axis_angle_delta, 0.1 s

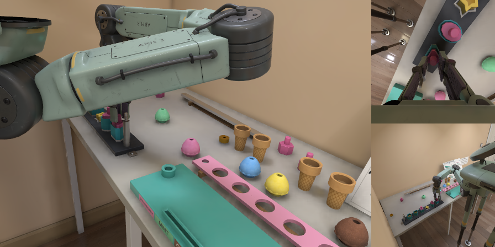R 465 193 89, -1 0 -100, 85 53 -1, 25. Base. Camera 214 -455 370, 55 73 -41, 81 -58 6

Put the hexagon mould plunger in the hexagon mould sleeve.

position: 0.2 -0.1 2.0; gripper: 3.2
base: 0.0 0.0 0.0
